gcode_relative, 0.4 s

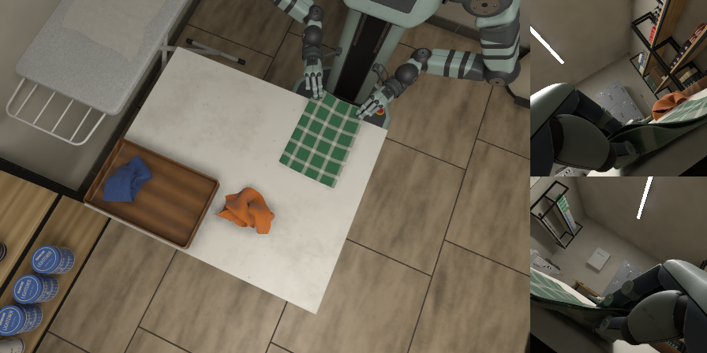R 299 -74 28, 71 43 -55, 59 6 80, 0, tips 13 29 106, 22 41 105, 7 43 107, -8 34 55. L 303 64 25, 71 -44 -55, -59 4 -81, 0, tips 11 -30 105, 14 -42 105, 2 -40 106, -8 -36 47. Base. Camera 867 10 1065, -24 -12 -96, -41 91 -1

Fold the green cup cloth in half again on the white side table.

T1 G91 G1 X0.0 Y0.0 Z0.0 A0.0 B0.0 C0.0 S0.0
T1 M100 (thumb) 2.2 14.6 -6.6
T1 M100 (index) -3.2 -6.9 -3.8
T1 M100 (middle) -0.9 -6.1 -4.2
T1 M100 (ring) 0.0 -0.1 -2.8
